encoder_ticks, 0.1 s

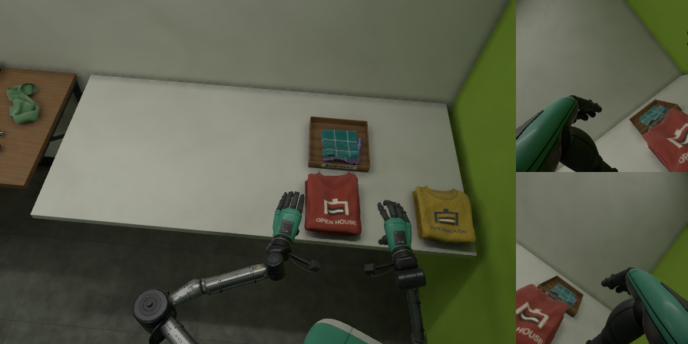R joints 27 17 -9 129 8 -67 16, 571 -162 1062, 66 10 -75, 74 9 66, 96, tips 15 -12 123, 21 102 125, 4 106 125, -13 106 122, -28 104 102. L joints 83 56 -76 128 10 -62 77, 569 99 1068, 66 -12 -74, -72 13 -68, 96, tips 15 12 123, 21 -106 124, 4 -106 125, -13 -107 122, -28 -104 103. Torso joints 232. Base. Camera -112 181 2262, 57 3 -82, 9 -100 2
2360,2241,1941,3518,2142,1290,2227,96,15,-12,123,21,102,125,4,106,125,-13,106,122,-28,104,102,2989,2690,1185,3503,2160,1346,2925,96,15,12,123,21,-106,124,4,-106,125,-13,-107,122,-28,-104,103,232,0,0,2048

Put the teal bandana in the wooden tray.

2363,2240,1939,3510,2142,1293,2226,96,15,-12,123,21,105,124,4,106,125,-13,107,122,-28,104,102,2989,2688,1184,3495,2161,1351,2924,96,15,12,123,21,-105,124,4,-106,125,-13,-107,122,-28,-105,102,232,-21,1,2048
